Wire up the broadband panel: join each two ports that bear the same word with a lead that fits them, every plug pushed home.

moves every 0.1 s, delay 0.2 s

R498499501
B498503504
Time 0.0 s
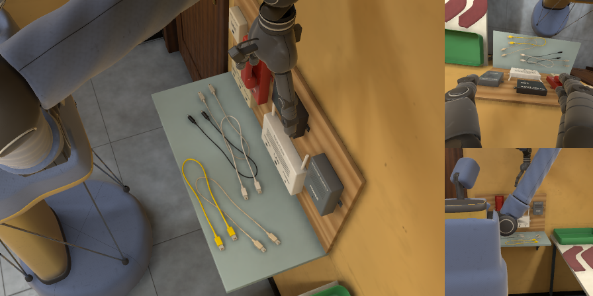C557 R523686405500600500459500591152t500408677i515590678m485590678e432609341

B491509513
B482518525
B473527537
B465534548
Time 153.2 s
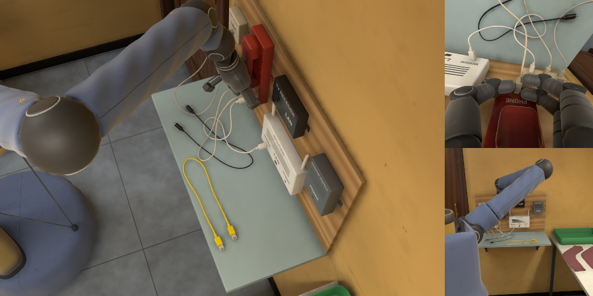C557 R516766466526594519450496587011t500481659i515515660m485515661e437654360

R493500498497502503500
R493501497497502502500i500501500
R495500498498501501500
R497499500
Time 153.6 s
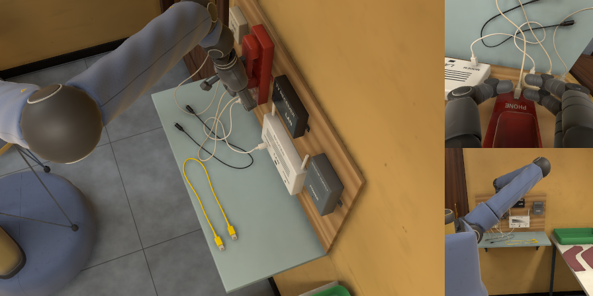C557 R513767465523596514453499588018t500478659i515519660m485520661e438651363

Rm500500499
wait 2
Rt500506499i500495500m500495500
R498499499
hold
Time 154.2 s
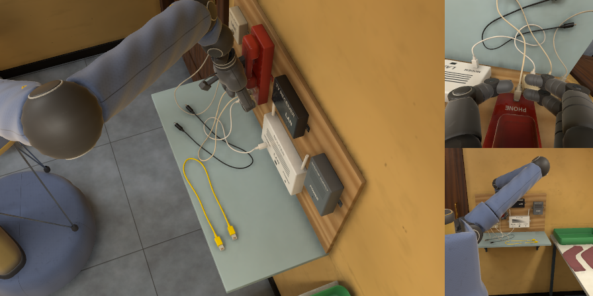C557 R513767465523597513453500588018t500478659i515519660m485519660e438650365

Rt500503500i500495500m500495500
Rt500503500i500495500m500501500
R499499500t500503500i500495500m500501500
Rt500499500i500495500
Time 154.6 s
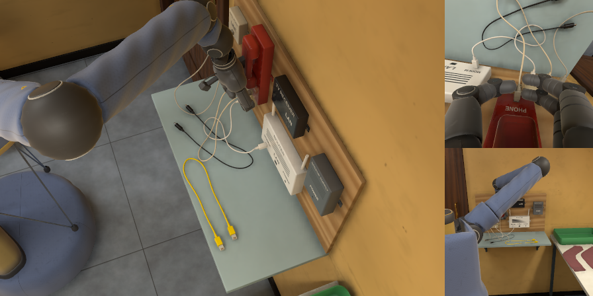C557 R512768465523597513453500588007t500484658i515514660m485515660e438650364

Ri500495500
R499498501i500495500
R501498501t500499500i500495500
R504498502t500504498i500498498m500497498
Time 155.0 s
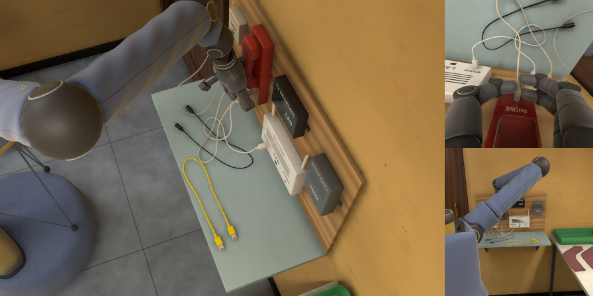C557 R513768465523597513453500588004t500485659i515509660m485516660e438651365

R507498503t500511494i500493495m500491496
R509498505t500518489i500488491m500485492
R510497506t500518489i500487492m500485492
R508498505i500488493
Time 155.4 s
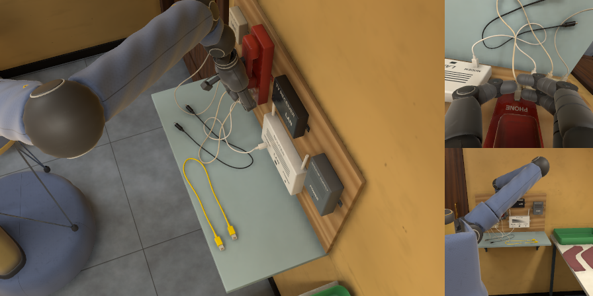C557 R514768465523597512453500588002t500485658i515505659m485515659e439651366

R507498504t500516490m500484492
hold
Rt500516490
R505498503
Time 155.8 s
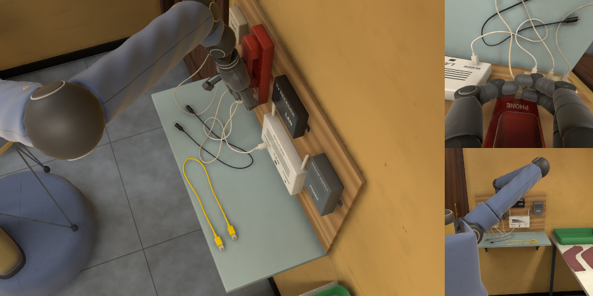C557 R515768465525596513453500588000t500489656i515502657m485515659e440651365

R502498501t500510493i500496497m500489494
R498498499t500498499i500509501m500499498
Rt500490502i500518503m500506501
Rt500489502i500518503m500507501
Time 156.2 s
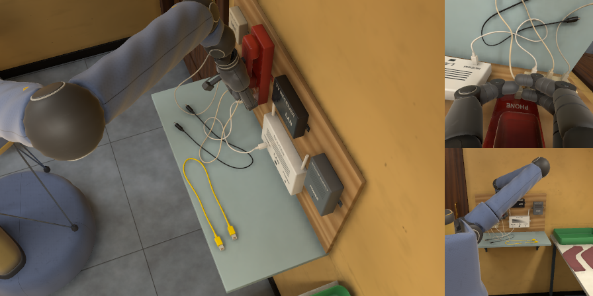C557 R515768465525596513453500588000t500488656i515503657m485515659e439652365

Rt500489503i500516502m500506501
Rt500496501i500506501
Ri500501500m500501500
R499498500499500502500t500501500i500498500m500499500
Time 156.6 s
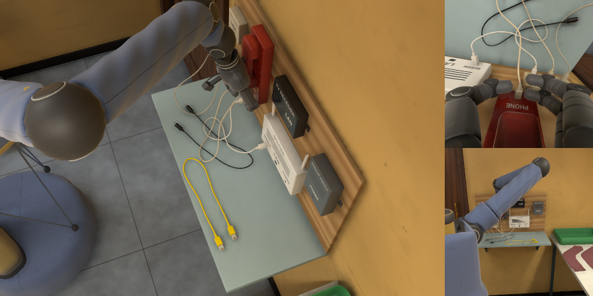C557 R515768465524596513453500588022t500477659i515522660m485521660e439651365

Rm500499500
hold
hold
R497495499t500498500i500502500m500502500
R493491498
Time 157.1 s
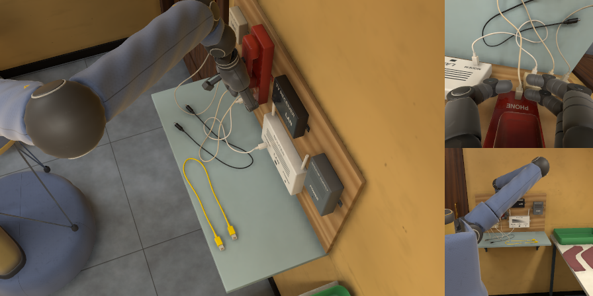C557 R515768465524596513453500588021t500477659i515521660m485521660e439651365

R487486496
R480484492
R474487482e480496481
R472491471499502501500e475498474
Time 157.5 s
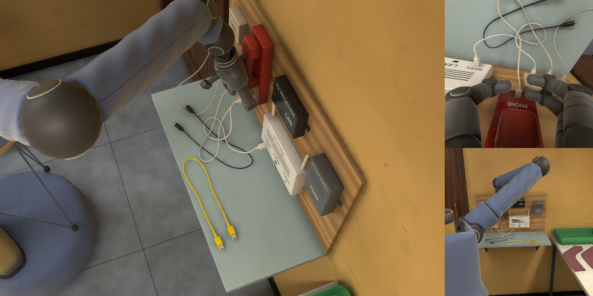C557 R513765464523596512453500588025t500475659i515523660m485523660e437650364

R476498460499509501500e474500474
R483504453498517501500
R490507452497523502500
R495508455497525502500
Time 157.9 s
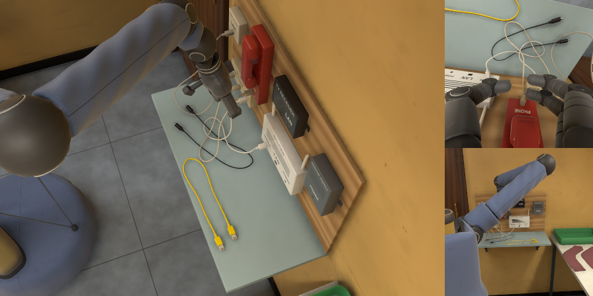C557 R503762453523597511458500591025t500475659i515523660m485523660e426648354

R498509458497526502500
R499509460497527503500
R500509462497527503500
R501510463497527503500e503499503
